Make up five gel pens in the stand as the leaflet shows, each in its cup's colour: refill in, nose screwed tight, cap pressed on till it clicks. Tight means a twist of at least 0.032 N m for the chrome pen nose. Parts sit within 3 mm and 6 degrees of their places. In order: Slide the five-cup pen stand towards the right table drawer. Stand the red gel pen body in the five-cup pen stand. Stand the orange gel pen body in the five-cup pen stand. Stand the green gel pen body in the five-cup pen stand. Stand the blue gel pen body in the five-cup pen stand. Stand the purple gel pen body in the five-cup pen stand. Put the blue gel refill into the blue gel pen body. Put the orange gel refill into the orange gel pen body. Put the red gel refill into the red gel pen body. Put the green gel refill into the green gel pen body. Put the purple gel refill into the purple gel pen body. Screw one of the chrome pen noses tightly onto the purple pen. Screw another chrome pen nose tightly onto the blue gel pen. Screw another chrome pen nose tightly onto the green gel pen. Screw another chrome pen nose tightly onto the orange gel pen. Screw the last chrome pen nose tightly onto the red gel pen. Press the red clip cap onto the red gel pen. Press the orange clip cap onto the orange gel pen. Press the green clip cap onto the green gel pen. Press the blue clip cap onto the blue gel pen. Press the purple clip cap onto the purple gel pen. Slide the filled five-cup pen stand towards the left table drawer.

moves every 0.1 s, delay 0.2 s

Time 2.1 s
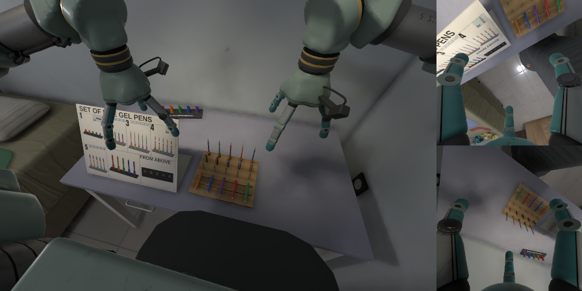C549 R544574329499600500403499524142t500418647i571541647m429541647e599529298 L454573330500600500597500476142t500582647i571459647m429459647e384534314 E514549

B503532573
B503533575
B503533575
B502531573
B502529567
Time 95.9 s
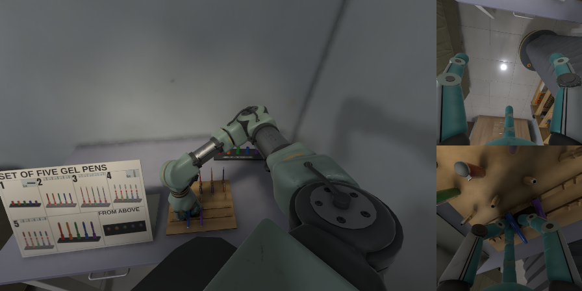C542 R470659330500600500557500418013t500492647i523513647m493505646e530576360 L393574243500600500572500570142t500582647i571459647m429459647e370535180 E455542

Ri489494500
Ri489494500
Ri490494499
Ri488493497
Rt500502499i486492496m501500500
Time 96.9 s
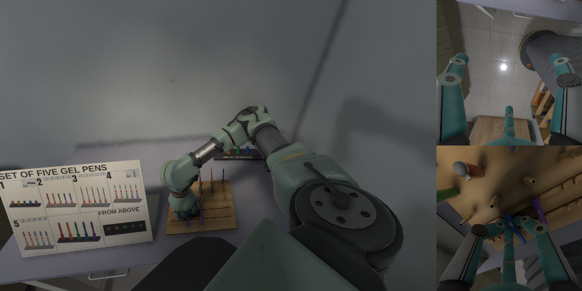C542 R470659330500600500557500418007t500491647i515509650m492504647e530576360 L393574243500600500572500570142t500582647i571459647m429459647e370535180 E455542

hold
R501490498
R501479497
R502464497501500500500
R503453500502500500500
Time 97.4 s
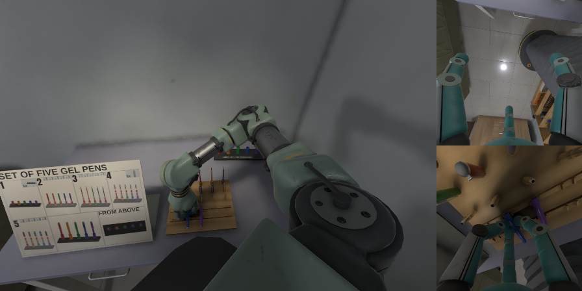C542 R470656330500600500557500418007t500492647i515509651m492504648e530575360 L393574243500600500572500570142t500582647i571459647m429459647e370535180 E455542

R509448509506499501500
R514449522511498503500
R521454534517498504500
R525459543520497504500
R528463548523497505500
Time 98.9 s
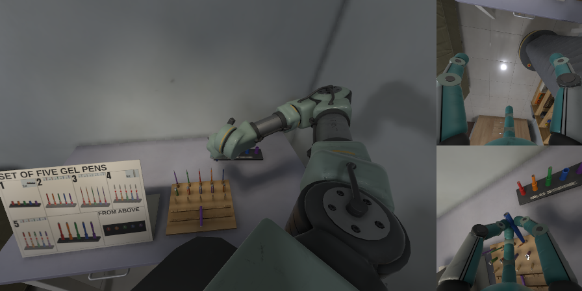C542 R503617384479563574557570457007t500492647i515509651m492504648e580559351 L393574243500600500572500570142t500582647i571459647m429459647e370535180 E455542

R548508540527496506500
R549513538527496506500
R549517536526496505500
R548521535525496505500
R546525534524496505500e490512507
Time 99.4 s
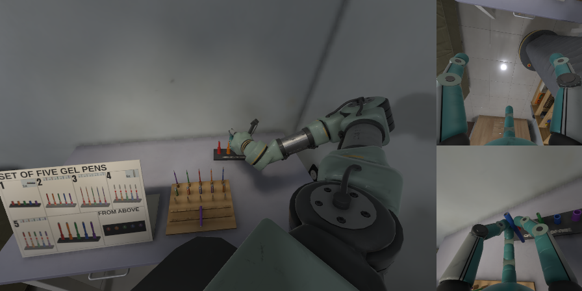C542 R521621400472533590553584486007t500492647i515509651m492504648e595560341 L393574243500600500572500570142t500582647i571459647m429459647e370535180 E455542

R542528532522496505500e479519514
R536530529520496504500
R524529519514497503500
R513526509
R504517502
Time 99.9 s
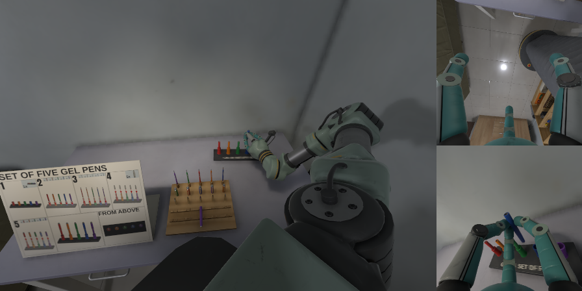C542 R539634414465501594547587516007t500492647i515509651m492504648e588568345 L393575243499600500572501570142t500582647i571459647m429459647e370536180 E455542

hold
hold
hold
hold
hold
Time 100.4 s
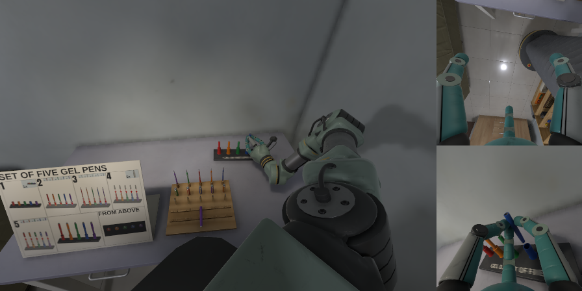C542 R539637414466500594547587517007t500492647i515509651m492504648e584573346 L393575243499600500572501570142t500582647i571459647m429459647e370536180 E455542

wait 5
R500502498499500497500
R499507498498500495500
R499512498498500495500
R499516499
R500519499
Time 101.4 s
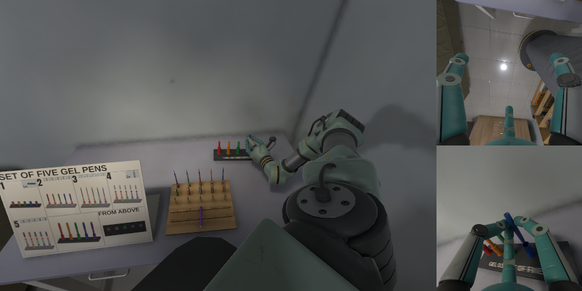C542 R539640414466503594550585516007t500492647i515509651m492504648e584573346 L393575243499600500572501570142t500582647i571459647m429459647e370536180 E455542

R500520499
R500519499
R500517499
R500511498
hold
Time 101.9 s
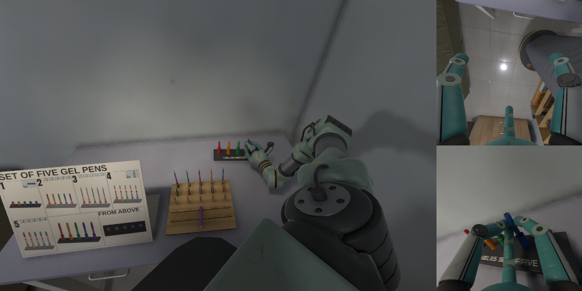C542 R539648414466504594551585515007t500492647i515509651m492504648e579579347 L393575243500600500572501570142t500582647i571459647m429459647e370536180 E455542

hold
hold
Rt500500499i506503500m501500498
Ri511506500m502500496
Rt500499499i511506500
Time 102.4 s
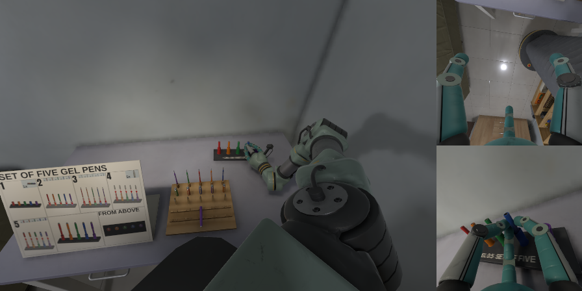C542 R539650414466504594551585515007t500492647i516510651m492504648e578581348 L393575243499600500572501570142t500582647i571459647m429459647e370536180 E455542

Ri509505500m501500498
Rt500500501i501501498m500499501
Rt500501501i498498497
Ri497498497
hold
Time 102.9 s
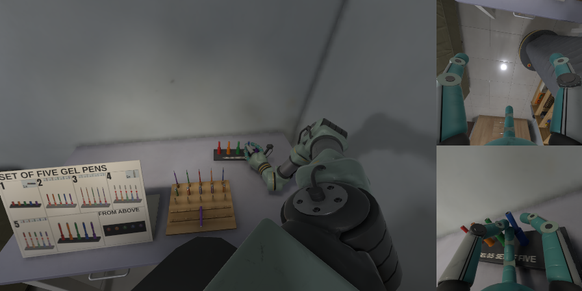C542 R539650414466504594551585515014t500491647i524514649m493504646e578581348 L393575243499600500572501570142t500582647i571459647m429459647e370536180 E455542

hold
R499490496i500500499
R498480492
R499464490
R500452489499500500500
R494446485494501499500
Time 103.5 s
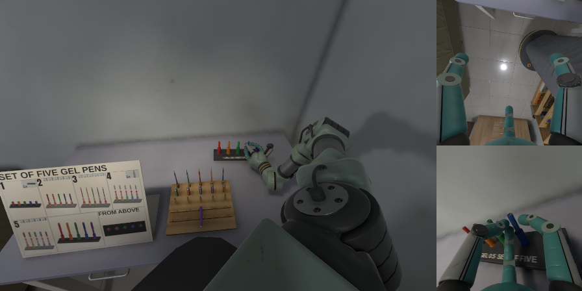C542 R538646413466504594551585515013t500492647i523513647m493504646e582577347 L393575243500600500572501570142t500582647i571459647m429459647e370536180 E455542

R485447479488502498500
R473454470481503496500
R464462463475503495500
R458471458471503494500
R455477456470503494500
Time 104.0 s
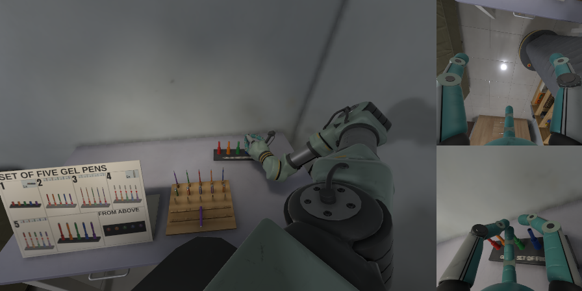C542 R533627405470519593554584500013t500492647i523513647m493504646e596561339 L393575243499600500572501570142t500582647i571459647m429459647e370536180 E455542

R455484455470503494500
R456489455469503494500
R457495453469503494500
R458500451469504493500
R460505447470504493500e449499534
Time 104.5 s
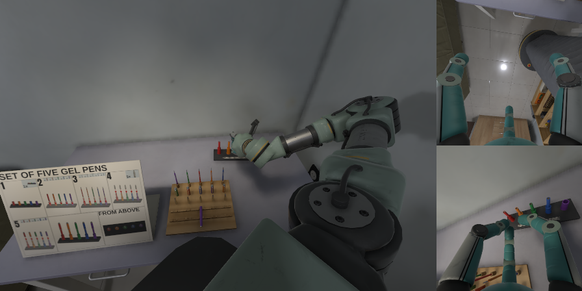C542 R515620388478559578559572462013t500492647i523513647m493504646e592559343 L393575243499600500572501570142t500582647i571459647m429459647e370536180 E455542

R463508444470504493500
R465512443471505493500
R467516443472505493500
R467519442473505494500
R469522442474504494500
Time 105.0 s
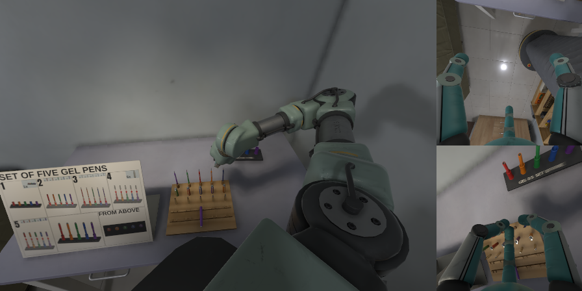C542 R499625365488588547561544434013t500492647i523513647m493504646e570559356 L393575243499600500572501570142t500582647i571459647m429459647e370536180 E455542

R471525441475504495500
R473528442476504495500
R477532449479504496500
R481536459483503497500
R488536474489502498500
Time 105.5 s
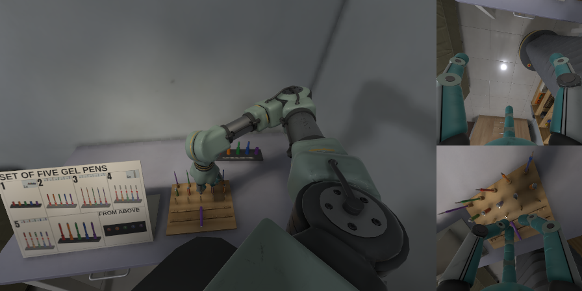C542 R486636340497599513559512420013t500492647i523513647m493504646e549564361 L393575243500600500572501570142t500582647i571459647m429459647e370536180 E455542

R495532487
R499521495498500500500
hold
hold
hold
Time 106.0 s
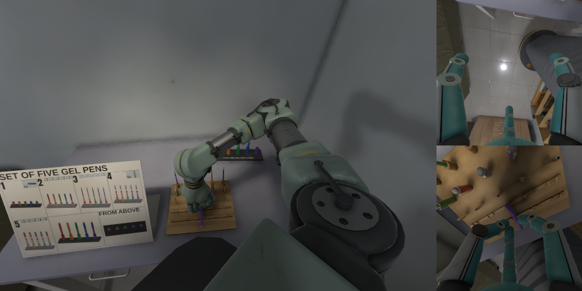C542 R482649331500600500557500418013t500492647i523513647m493504646e543572361 L393575243500600500572500570142t500582647i571459647m429459647e370536180 E455542

hold
R501499500
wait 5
R501500500
hold
hold
hold
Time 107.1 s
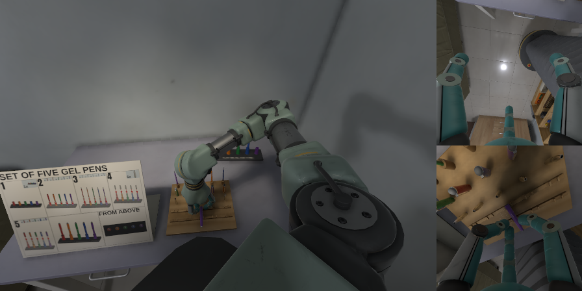C542 R482649331500600500557500418013t500492647i523513647m493504646e544572361 L393575243500600500572500570142t500582647i571459647m429459647e370536180 E455542

R501504500
R501511500
R500519500
R500523500
R500521500
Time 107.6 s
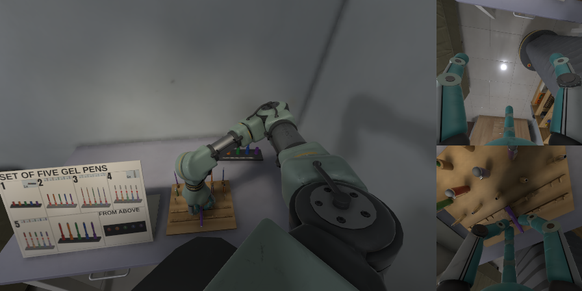C542 R482654332500600500557500418013t500492647i523513647m493504646e544574360 L393575243500600500572500570142t500582647i571459647m429459647e370536180 E455542

R501517499
R501510499
hold
hold
Rt500500499
